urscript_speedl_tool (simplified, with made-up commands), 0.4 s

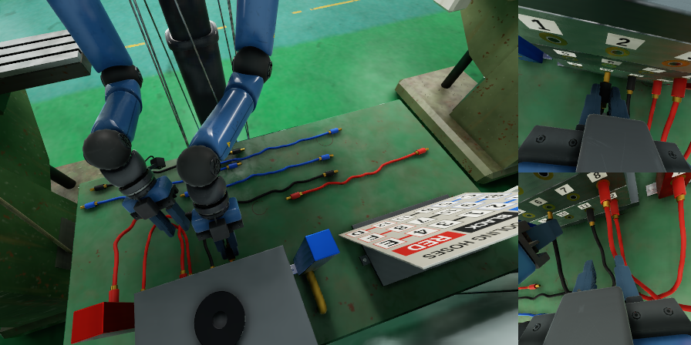R -211 527 159, 37 84 -41, -92 26 -29, 30. L -88 543 109, 15 86 -48, -96 0 -30, 15. Base. Camera 667, -3 87 50, 100 4 0

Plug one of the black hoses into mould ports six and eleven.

right: speedl(in_tool([0.000, 0.000, 0.000, 0.00, 0.00, 0.00]), a=5)
right: rq_move(175)
left: speedl(in_tool([0.033, -0.001, 0.019, -0.01, 0.00, 0.02]), a=5)
left: rq_move(254)
set_base([0.000, 0.000, 0.000])
